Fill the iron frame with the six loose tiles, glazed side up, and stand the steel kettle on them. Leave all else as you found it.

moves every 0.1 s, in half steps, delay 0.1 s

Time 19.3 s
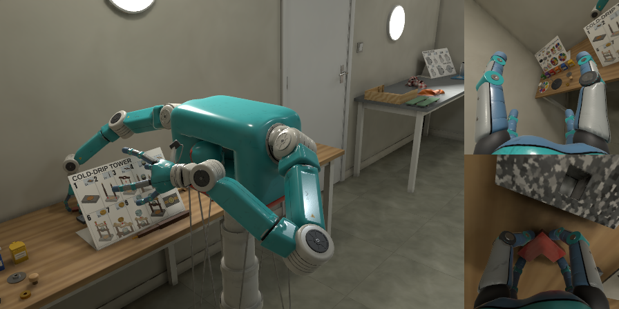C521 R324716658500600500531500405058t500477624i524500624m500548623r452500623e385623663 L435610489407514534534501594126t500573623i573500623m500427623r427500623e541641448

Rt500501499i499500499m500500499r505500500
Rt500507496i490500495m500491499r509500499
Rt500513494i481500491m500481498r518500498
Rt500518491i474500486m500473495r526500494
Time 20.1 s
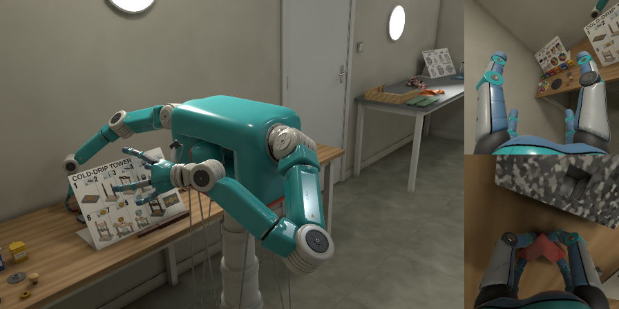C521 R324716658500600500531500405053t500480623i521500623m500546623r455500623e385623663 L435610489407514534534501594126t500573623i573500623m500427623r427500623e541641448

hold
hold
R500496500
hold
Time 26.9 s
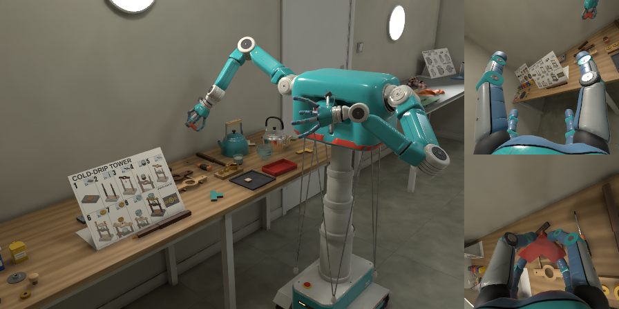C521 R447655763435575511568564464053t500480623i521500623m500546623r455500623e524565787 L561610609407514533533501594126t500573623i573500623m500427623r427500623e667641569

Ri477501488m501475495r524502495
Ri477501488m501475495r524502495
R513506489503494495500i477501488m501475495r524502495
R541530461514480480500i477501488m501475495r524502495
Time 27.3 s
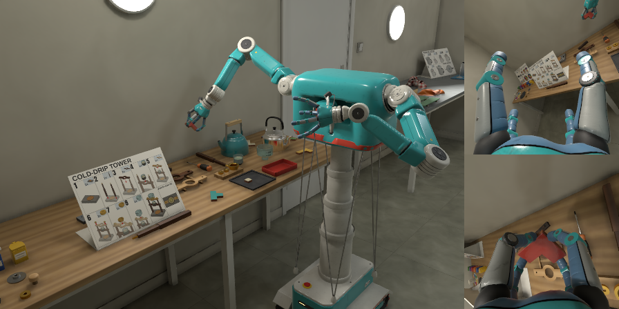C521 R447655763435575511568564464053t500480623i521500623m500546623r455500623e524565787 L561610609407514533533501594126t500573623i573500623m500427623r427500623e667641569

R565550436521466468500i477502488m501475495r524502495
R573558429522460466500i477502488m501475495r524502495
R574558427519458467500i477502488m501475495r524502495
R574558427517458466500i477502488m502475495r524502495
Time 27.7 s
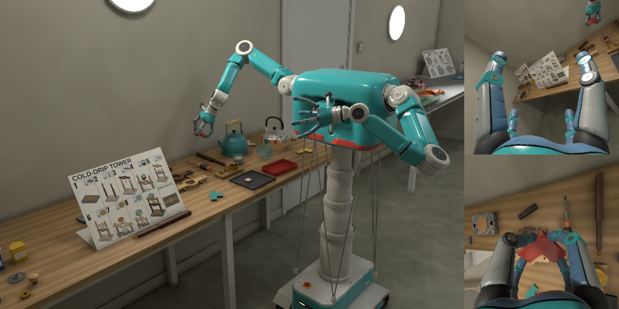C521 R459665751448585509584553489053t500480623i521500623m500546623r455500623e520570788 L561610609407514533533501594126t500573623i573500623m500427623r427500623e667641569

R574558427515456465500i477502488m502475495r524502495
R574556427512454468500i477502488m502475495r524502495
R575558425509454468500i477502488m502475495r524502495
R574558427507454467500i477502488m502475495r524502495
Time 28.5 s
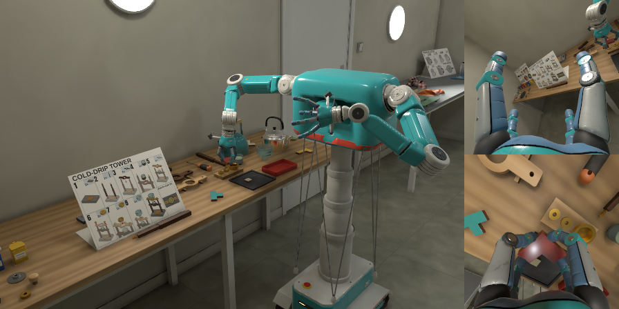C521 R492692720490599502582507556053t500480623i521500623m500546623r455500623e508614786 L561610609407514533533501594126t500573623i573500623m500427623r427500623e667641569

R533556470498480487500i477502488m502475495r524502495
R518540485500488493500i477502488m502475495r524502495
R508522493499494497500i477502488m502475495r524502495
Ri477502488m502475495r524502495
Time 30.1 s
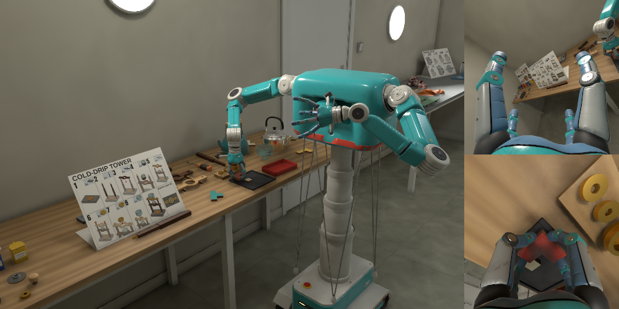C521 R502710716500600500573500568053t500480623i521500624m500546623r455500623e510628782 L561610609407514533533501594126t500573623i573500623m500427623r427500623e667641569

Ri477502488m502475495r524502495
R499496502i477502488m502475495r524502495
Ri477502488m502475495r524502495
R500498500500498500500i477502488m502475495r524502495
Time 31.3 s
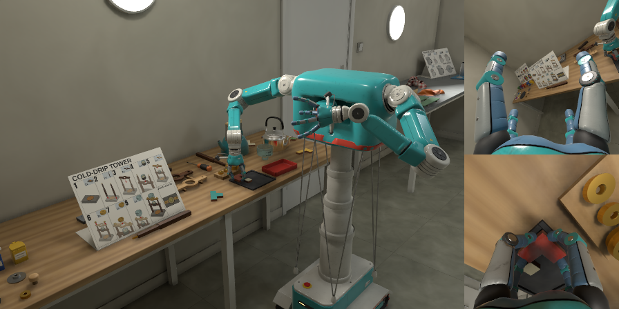C521 R501713716500600500572500569053t500480623i521500624m500546623r455500623e510630781 L561610609407514533533501594126t500573623i573500623m500427623r427500623e667641569

Ri477502488m503475495r524502495
R500500500i477502488m503475495r524502495
Ri477502488m503475495r524502495
Rt500509496i485501494m502484498r515501498
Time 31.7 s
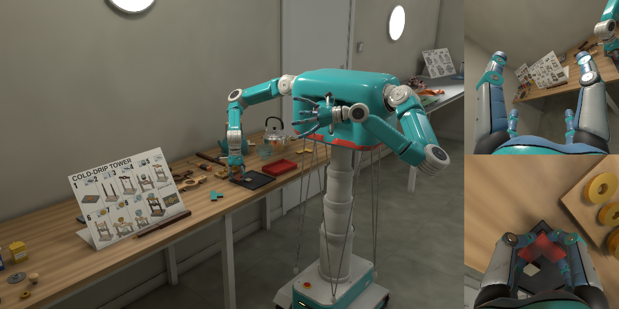C521 R501713716500600500572500569053t500481623i521500624m500546623r455500623e510630781 L561610609407514533533501594126t500573623i573500623m500427623r427500623e667641569

R500498500t500501499i497500499m500497500r503500500
Rt500499500i501500500m500501500r499500500
R500496500t500498500i503500500m500502500r498500500
R499494502t500497500i504500500m500503500r497500500
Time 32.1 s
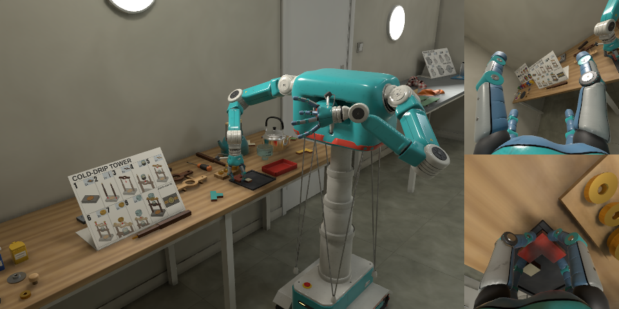C521 R501713716500600500572500569056t500479623i522500624m500548623r453500623e510630781 L561610609407514533533501594126t500573623i573500623m500427623r427500623e667641569

R499492502t500491500i508500500m500506500r494500500
R502480501t500477499i521500499m500514500r487500500
R503452499t500472499i527500499m500520500r480500500
R500434500500502500500m500514500r486500500
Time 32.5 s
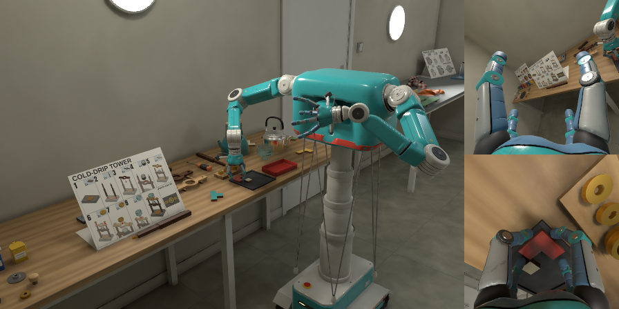C521 R501711716500600500572500569072t500469624i531500624m500554623r447500623e510629782 L561610609407514533533501594126t500573623i573500623m500427623r427500623e667641569

R500434500t500490500m500505500r495500500
R500446500t500497500i505500500m500497500r503500500
R500464500m500494500r506500500
R500478500m500493500r506500500
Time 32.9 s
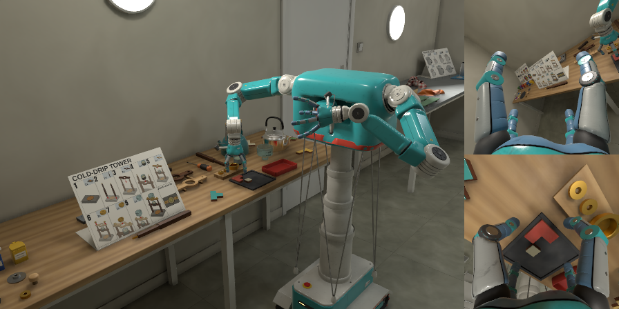C521 R501698716500600500573500569105t500448623i552500623m500566623r436500623e508621784 L561610609407514533533501594126t500573623i573500623m500427623r427500623e667641569

Rm500493500r506500500
Rm500493500r507500500
Rm500493500r507500500
Rm500494500
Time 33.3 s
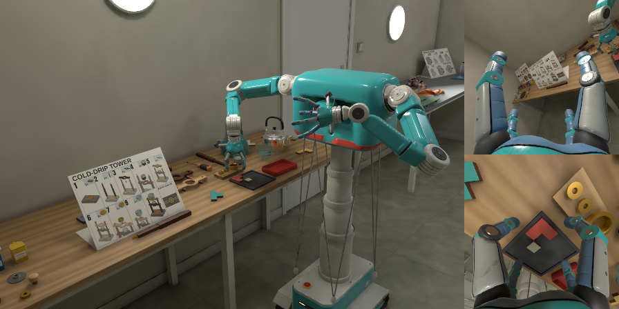C521 R501695716500600500573500569097t500448623i553500623m500558623r443500623e508619784 L561610609407514533533501594126t500573623i573500623m500427623r427500623e667641569

hold
hold
R479480467494478515500t500495500i505500500m500504500r496500500
R458466432489456528500r495500500
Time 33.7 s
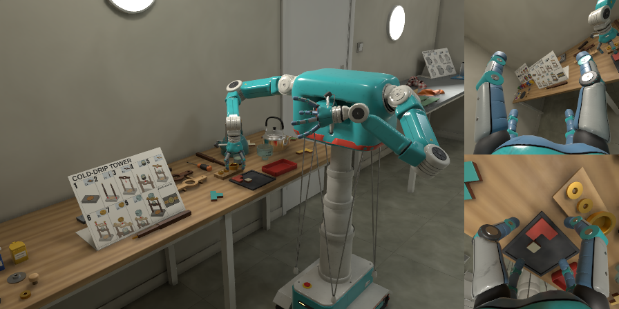C521 R501696716500600500573500569092t500448623i553500623m500553623r447500623e508619784 L561610609407514533533501594126t500573623i573500623m500427623r427500623e667641569

R452466419490450529500
R451472421495450525500r498500500
R448480422502450513500
R451494421511450501500
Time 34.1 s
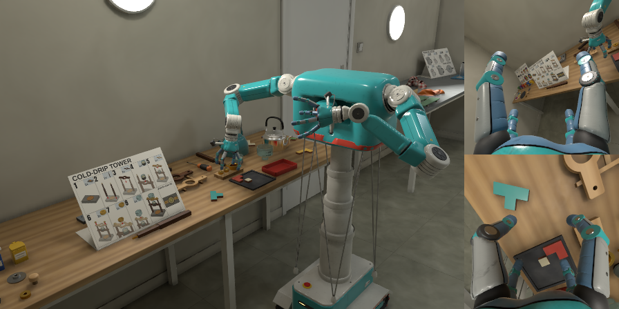C521 R491689699481598490542517589100t500443623i557500624m500557623r443500623e504623775 L561610609407514533533501594126t500573623i573500623m500427623r427500623e667641569

R451510421514452492500
R454522428516454484500
R460528440515460481500
R471528454513470482500
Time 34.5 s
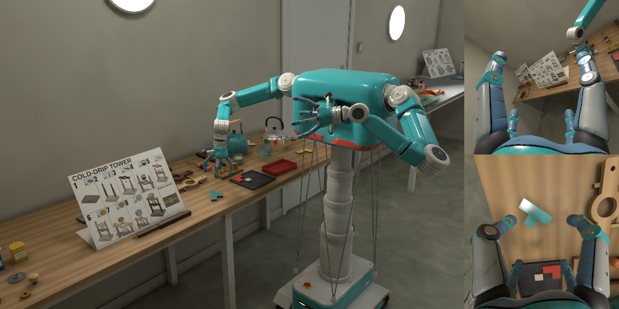C521 R480691682489599494508507599100t500443623i557500624m500557623r443500623e498628756 L561610609407514533533501594126t500573623i573500623m500427623r427500623e667641569

R481524468507480488500
R488514484503488495500
R496506495501494498500
hold
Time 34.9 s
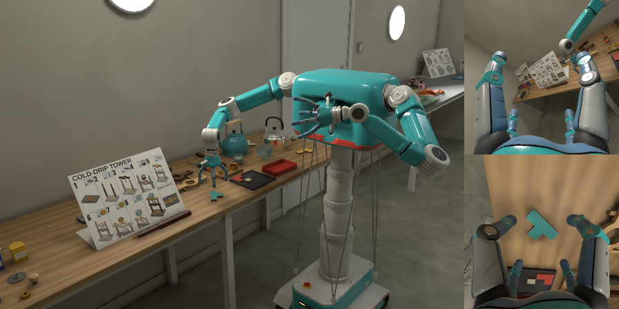C521 R475697674500600500491500600100t500443623i557500624m500557623r443500623e497631742 L561610609407514533533501594126t500573623i573500623m500427623r427500623e667641569

hold
hold
hold
hold
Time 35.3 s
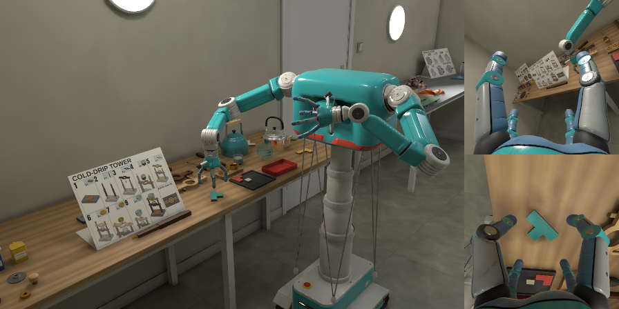C521 R475697674500600500490500600100t500443623i557500624m500557623r443500623e497631742 L561610609407514533533501594126t500573623i573500623m500427623r427500623e667641569

Rt500499500i490500501m500501500r502500500
hold
Ri490500501r502500500
Ri490500500
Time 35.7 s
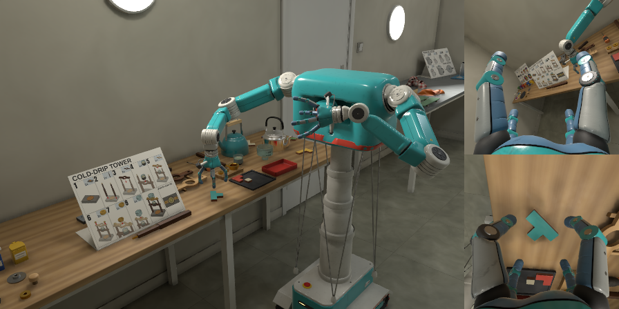C521 R475697674500600500490500600102t500443623i551500624m500557623r444500623e497631742 L561610609407514533533501594126t500573623i573500623m500427623r427500623e667641569

Ri490500500
Ri490500499
Ri491500499
Ri491500499
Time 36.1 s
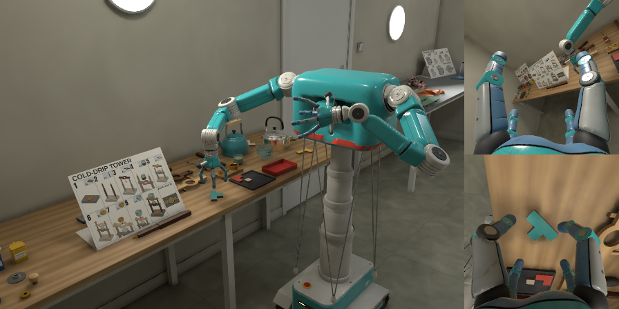C521 R475697674500600500490500600102t500442623i540500624m500557623r445500623e497631742 L561610609407514533533501594126t500573623i573500623m500427623r427500623e667641569

hold
hold
hold
hold
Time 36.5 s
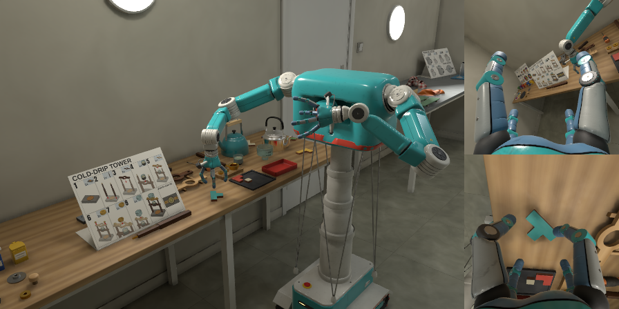C521 R475697674500600500490500600102t500442623i532500623m500557623r445500623e497631742 L561610609407514533533501594126t500573623i573500623m500427623r427500623e667641569

R501530503
R501560505
R501566505500502500500t500499500
R501556503
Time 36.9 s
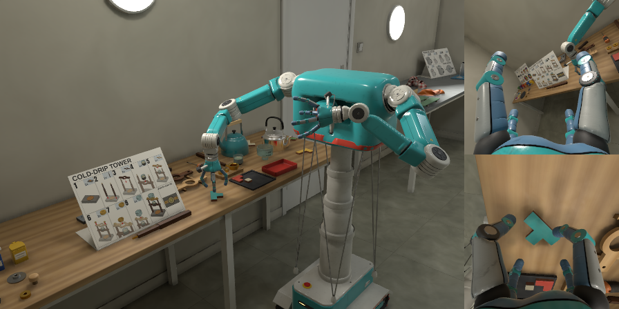C521 R475704675500600500490500600102t500442623i532500623m500557623r445500623e499634741 L561610609407514533533501594126t500573623i573500623m500427623r427500623e667641569

R502542501
R501528503
R501518503
R501508503
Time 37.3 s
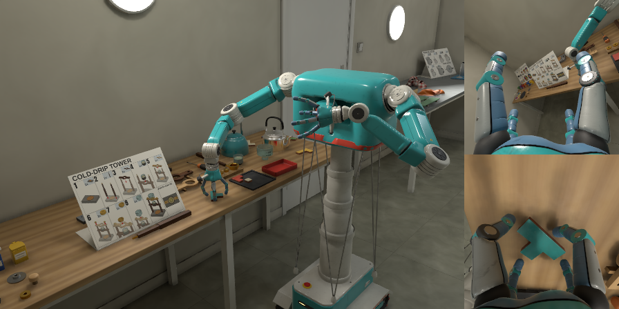C521 R475714675500600500491500600103t500441623i531500623m500557623r445500623e501639739 L561610609407514533533501594126t500573623i573500623m500427623r427500623e667641569

R502502501
hold
hold
hold
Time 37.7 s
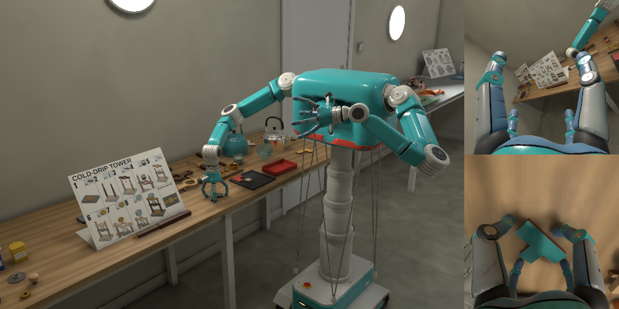C521 R475716675500600500491500600103t500441623i531500623m500557623r445500623e501640739 L561610609407514533533501594126t500573623i573500623m500427623r427500623e667641569

Rt500511500i495500500m500496500r505500500
hold
Ri495500500m500496500r505500500
Rt500505500i494500500m500496500r505500500
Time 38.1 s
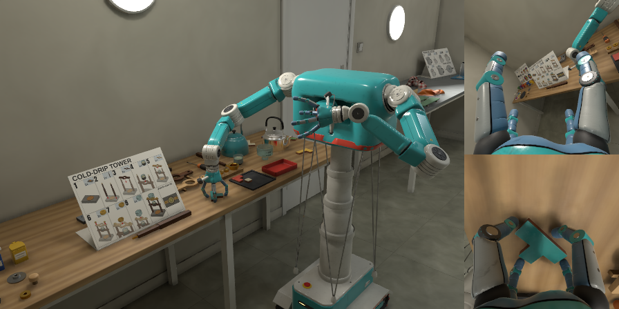C521 R475716675500600500491500600093t500449623i529500623m500555623r448500623e501640739 L561610609407514533533501594126t500573623i573500623m500427623r427500623e667641569

Rt500504500i495500500m500496500r505500500
Rt500504500i494500500m500496500r505500500
Rt500499500i494500500m500501500r505500500
Rt500499500i494500500r500500499
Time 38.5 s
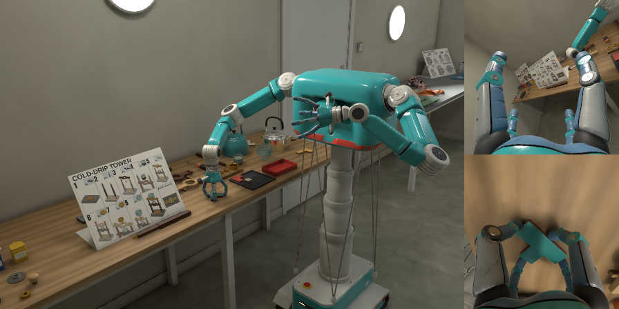C521 R475716675500600500491500600086t500453623i523500623m500552623r453500623e501640739 L561610609407514533533501594126t500573623i573500623m500427623r427500623e667641569

Rt500507499i492500496m500491500r509500499
Rt500514498i483500491m500480498r519500497
Rt500519497i477500486m500472496r527500495
Ri478500488
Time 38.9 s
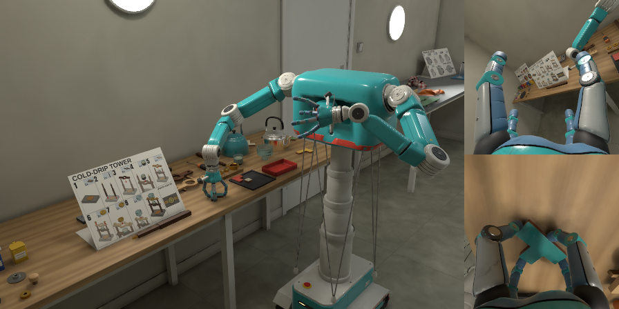C521 R475716675500600500491500600084t500454623i520500623m500551623r453500623e501640739 L561610609407514533533501594126t500573623i573500623m500427623r427500623e667641569

Rm500474497
Rr526500495
hold
hold
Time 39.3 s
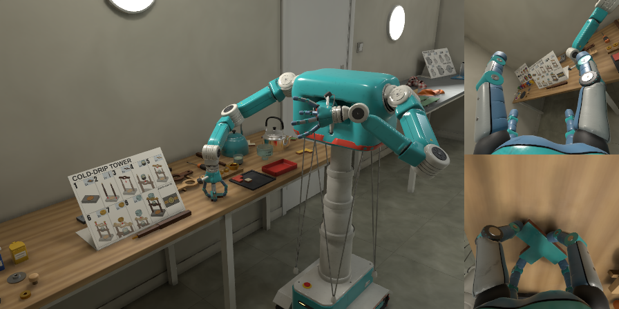C521 R475716675500600500491500600083t500455623i520500623m500551623r454500623e501640739 L561610609407514533533501594126t500573623i573500623m500427623r427500623e667641569

R509464501497490505500
R515432502492476509500
R521428503490466513500
R527440502490460517500
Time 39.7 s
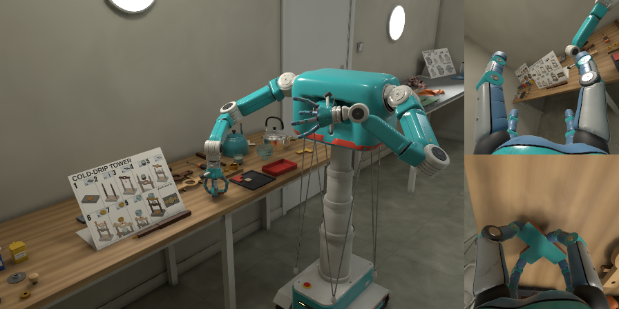C521 R476709675496600497483503598083t500455623i520500623m500551623r454500623e499636743 L561610609407514533533501594126t500573623i573500623m500427623r427500623e667641569

R531450502490454522500
R534456501491450525500
R536460502492450526500
R534460501494450527500i480500489
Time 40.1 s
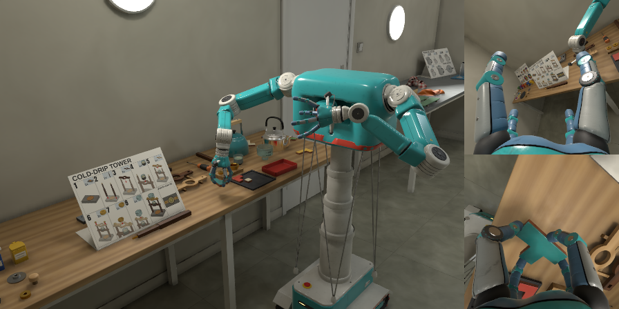C521 R483698675483597486450504586083t500455623i520500623m500551623r454500623e498630753 L561610609407514533533501594126t500573623i573500623m500427623r427500623e667641569

R534458501495450529500
R534458501498452531500
R536458502500452532500
R534460501502454533500
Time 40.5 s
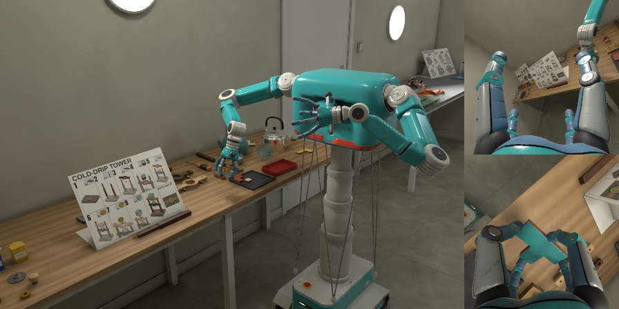C521 R490689675469591473422491562083t500455623i520500623m500551623r454500623e498625759 L561610609407514533533501594126t500573623i573500623m500427623r427500623e667641569

R530464501502460533500
R527468502502468529500
R520476502502478520500
R511486501502486513500
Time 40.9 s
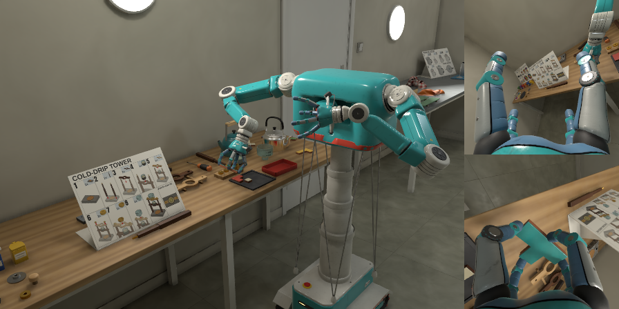C521 R497681675457582462411470535083t500455623i520500623m500551623r454500623e498622762 L561610609407514533533501594126t500573623i573500623m500427623r427500623e667641569

R504492500
Ri480500490
R502496501500500500500
hold
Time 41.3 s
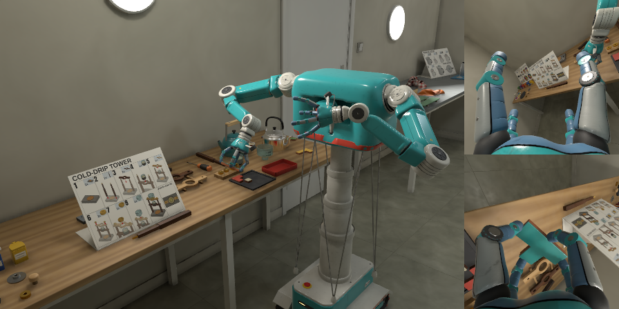C521 R498680675455580460411465529083t500455623i520500623m500551623r454500623e498621763 L561610609407514533533501594126t500573623i573500623m500427623r427500623e667641569

B499500500
B491500500
R502498501 B476500499
B463500499
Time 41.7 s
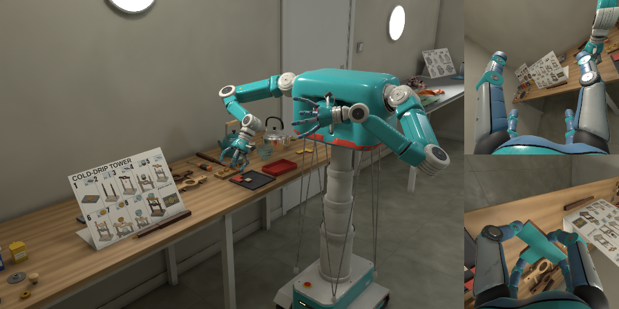C521 R499680676455580461411465529083t500455623i520500623m500551623r454500623e499621764 L562610610407514533533500594126t500573623i573500623m500427623r427500623e668641571

B454500499
B449500499
B452500498
Ri481500491 B460500497
